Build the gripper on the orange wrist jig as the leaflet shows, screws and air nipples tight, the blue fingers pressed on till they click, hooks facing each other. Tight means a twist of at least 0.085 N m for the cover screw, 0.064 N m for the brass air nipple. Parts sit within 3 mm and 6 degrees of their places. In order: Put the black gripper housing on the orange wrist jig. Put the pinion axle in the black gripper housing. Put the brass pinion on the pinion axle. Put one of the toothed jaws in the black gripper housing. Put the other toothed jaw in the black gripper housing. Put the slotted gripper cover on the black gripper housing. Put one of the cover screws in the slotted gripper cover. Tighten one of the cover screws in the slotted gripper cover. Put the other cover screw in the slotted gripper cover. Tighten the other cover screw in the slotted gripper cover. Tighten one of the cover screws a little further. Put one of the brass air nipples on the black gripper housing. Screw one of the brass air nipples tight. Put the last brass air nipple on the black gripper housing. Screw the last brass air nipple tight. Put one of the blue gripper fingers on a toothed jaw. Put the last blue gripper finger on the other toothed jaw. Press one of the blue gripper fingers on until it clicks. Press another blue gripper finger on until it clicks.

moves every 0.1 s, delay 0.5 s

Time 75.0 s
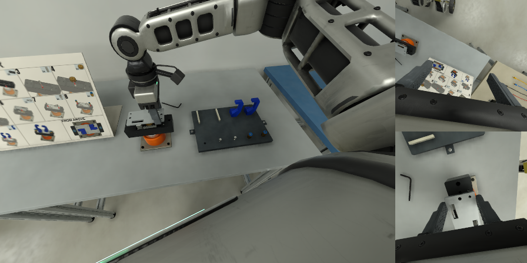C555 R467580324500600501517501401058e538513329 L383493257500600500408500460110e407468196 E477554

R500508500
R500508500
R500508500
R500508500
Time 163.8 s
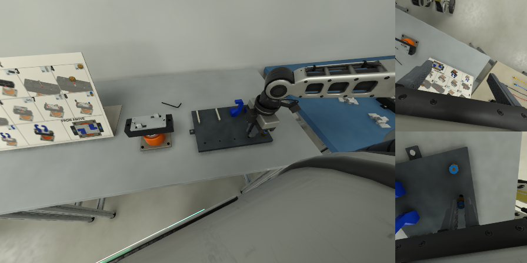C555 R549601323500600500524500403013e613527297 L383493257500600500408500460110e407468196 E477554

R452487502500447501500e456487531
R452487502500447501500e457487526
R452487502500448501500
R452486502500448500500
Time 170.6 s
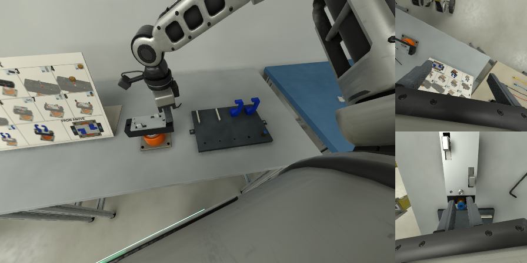C555 R475584325500600500462500592022e539496323 L383493257500600500408500460110e407468196 E477554

R500500500500441500500e504510504
R500500500500441500500
R500500500500440500500e503509503
R500500500500440500500
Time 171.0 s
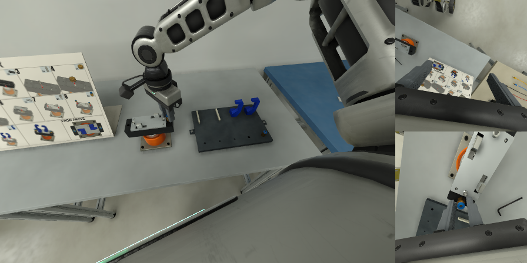C555 R475585325500600500414500551022e541500325 L383493257500600500408500460110e407468196 E477554

R500500500500441500500e501507502
R500500500500441500500
R500500500500440500500
R500500500500440500500e502507502
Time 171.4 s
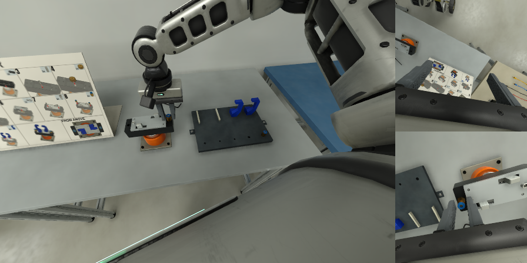C555 R475585325500600500410500457022e543505327 L382493257500600500408500460110e407468196 E477554

R500500500500441500500
R500500500500441500500
R500500500500441500500e501507502
R500500501500441500500
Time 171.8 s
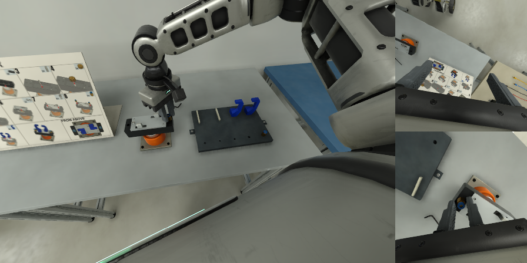C555 R475584325500600500465500406022e544508328 L383493257500600500408500460110e407468196 E477554

R500500500500440500500e501504501
R500501500501440500500
R500500500501441500500e502504501
R500500500500441500500
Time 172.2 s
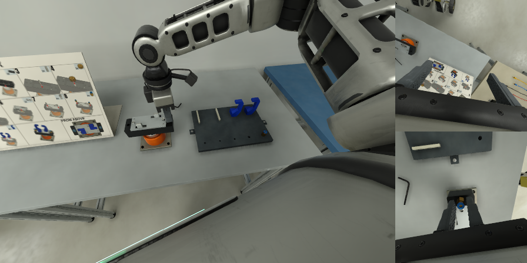C555 R475584325500600500549500413022e545511329 L383493257500600500408500460110e407467196 E477554

R500500500500440500500e500502500
R500501500500440500500
R500500499500445500500
R500500500500465500500
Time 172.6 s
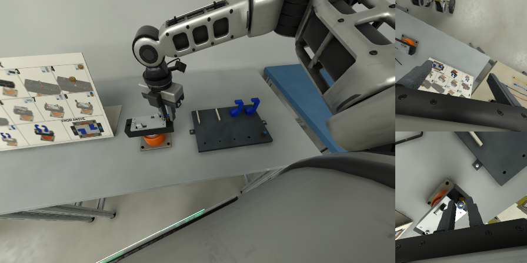C555 R475585325500600500598500482022e545514330 L382493257500600500408500460110e407468196 E477554

R500500500
R500500500500498500500
hold
hold
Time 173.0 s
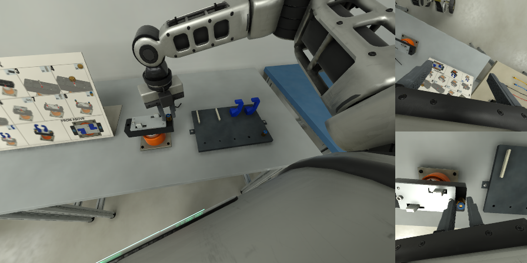C555 R475584325500600500577500563022e546515330 L382493257500600500408500460110e407467196 E477554

R500500500500500500478
hold
hold
hold
R500500500500504500500
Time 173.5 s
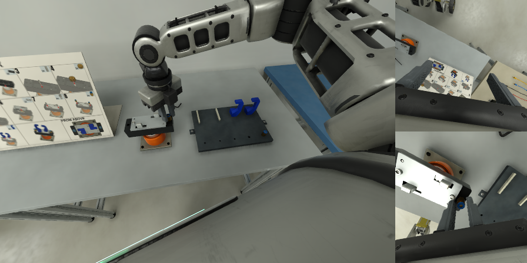C555 R475584325500600500563500578022e546516330 L383493257500600500408500460110e407467196 E477554

R500500500500524500500e498494499
R500500500500546500500
R500500500500557500500
R500500500500559500500e498495499
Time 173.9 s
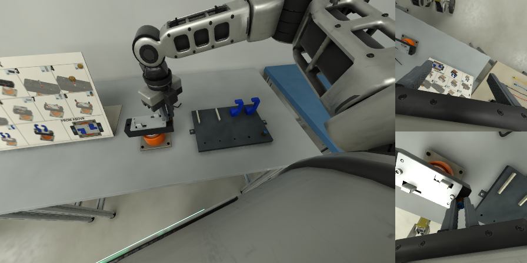C555 R475585325500600500562500578013e546516330 L383493257500600500408500460110e407467196 E477554

R500500500500560500500
R500500500500560500500
R501500500500560500500e499495499
R501500500500559500500
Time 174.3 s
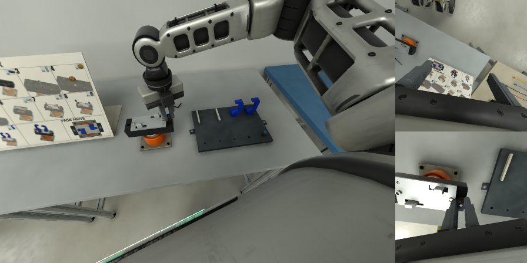C555 R475585325500600500594500533013e546514330 L383493257500600500408500460110e407468196 E477554

R501500500500559500500e498492498
R501500500500560500500
R501500500500560500500
R501500500500559500500e498492498
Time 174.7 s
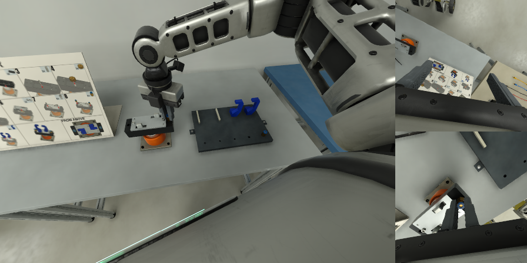C555 R475585325500600500586500449013e545512329 L383493257500600500408500460110e407468196 E477554

R501500500500559500500
R501500500500560500500
R501500500500560500500e496491497
R501500500500559500500
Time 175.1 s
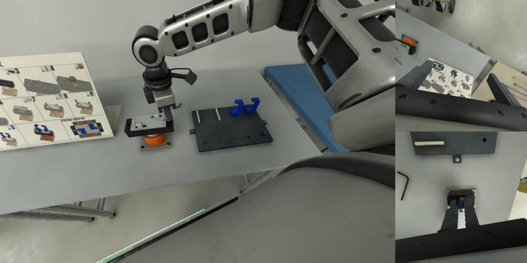C555 R475585325500600500505500400013e544510329 L383493257500600500408500460110e407468196 E477554

R501500500500559500500
R501500500500560500500e497491497
R501500499500560500500
R500500499500559500500e496489496
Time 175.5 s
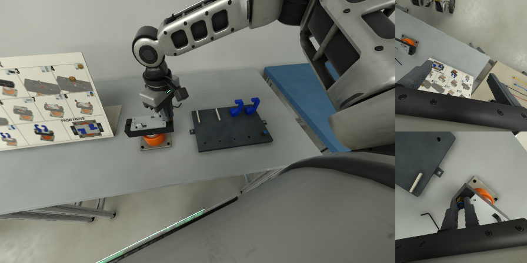C555 R475585325500600500435500424013e543506328 L383493257500600500408500460110e407468196 E477554

R500500499500559500500
R500500500500559500500e495489495
R500500500500559500500
R500500500500556500500e494488494
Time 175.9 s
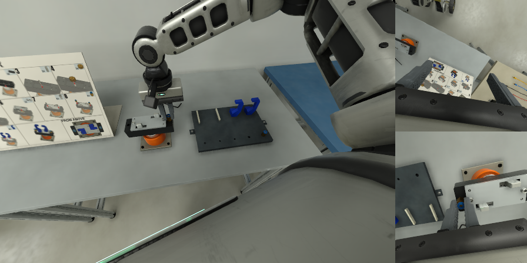C555 R475585325500600500400500502013e542503326 L383493257500600500408500460110e407468196 E477554

R500500500500536500500
hold
R500500500500502500500
hold
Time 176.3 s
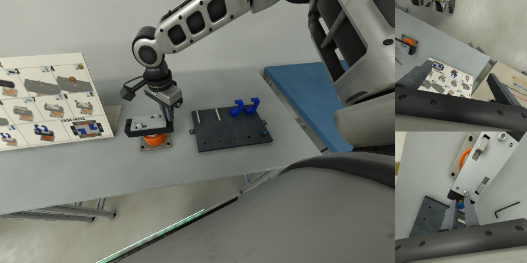C555 R475585325500600500436500577013e540498324 L382493257500600500408500460110e407468196 E477554

hold
R500500500500500500510
R500500500500500500509
hold
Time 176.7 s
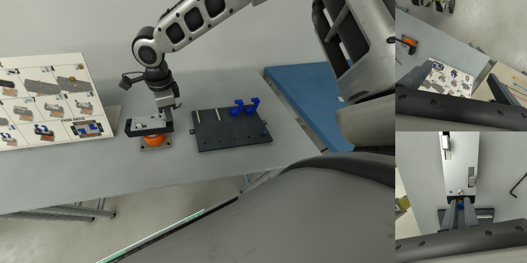C555 R475585325500600500464500593013e539496323 L383493257500600500408500460110e407468196 E477554

hold
R500500500500496500500
R500500500500476500500
R500500500500454500500e505508504
R500500500500443500500
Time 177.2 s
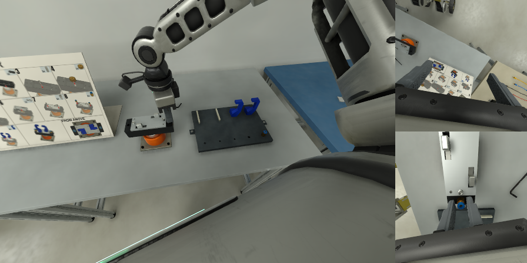C555 R475585325500600500464500593022e539496323 L383493257500600500408500460110e407468196 E477554

R500500500500440500500
R500500500500440500500e505511505
R500500500500441500500
R500500500500441500500e503508503
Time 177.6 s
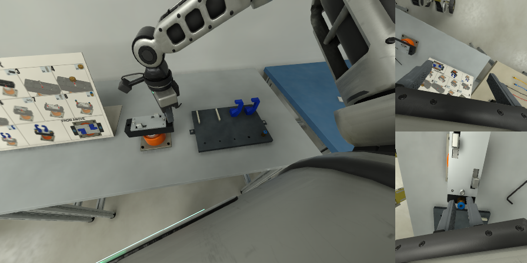C555 R475585325500600500435500576022e540498324 L382493257500600500408500460110e407468196 E477554

R500500500500441500500
R500500500500440500500
R500500500500440499500e502509503
R500500501500441500500
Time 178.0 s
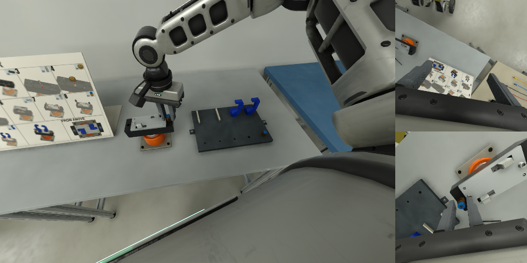C555 R475585325500600500400500499022e542503326 L383493257500600500408500460110e407468196 E477554

R500500500500441500500e500504501
R500500500500441500500
R500500499500440500500
R500500500500440500500e502508502
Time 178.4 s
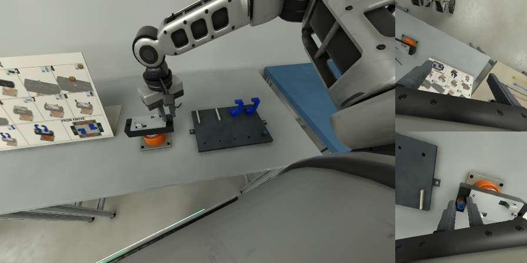C555 R475585325500600500437500423022e544507328 L383493257500600500408500460110e407468196 E477554

R500500500500440500500
R500500500500441500500e501504501
R500500500500441500500
R500500500500441500500
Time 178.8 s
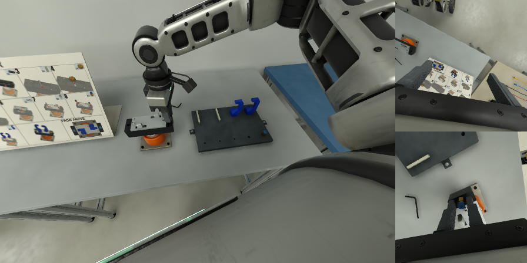C555 R475585325500600500518500402022e545510329 L383493257500600500408500460110e407468196 E477554

R500501500500441500500e502505501
R500500501500440500500
R500500500500440500500e500502500
R500500500500441500500
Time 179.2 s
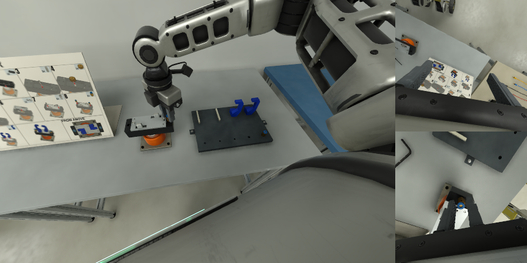C555 R475585325500600500587500451022e545513329 L383493257500600500408500460110e407468196 E477554

R500500500500445501500
R500500500500465501500
R500500500500486500500
hold
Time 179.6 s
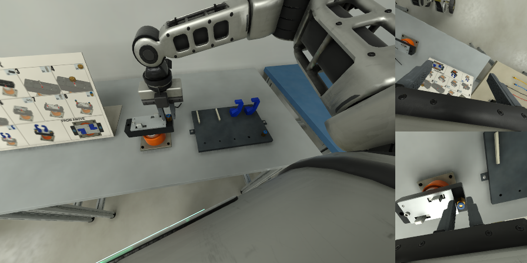C555 R475585325500600500594500535022e545514330 L382493257500600500408500460110e407468196 E477554

hold
R500500500500501500478
hold
hold
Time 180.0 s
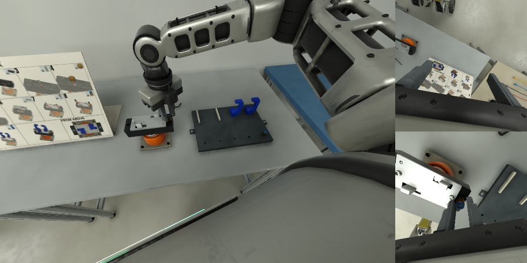C555 R475584325500600500562500578022e546516330 L383493257500600500408500460110e407467196 E477554

hold
R500500500500504500500
R500500500500524500500e498494499
R500500500500546500500
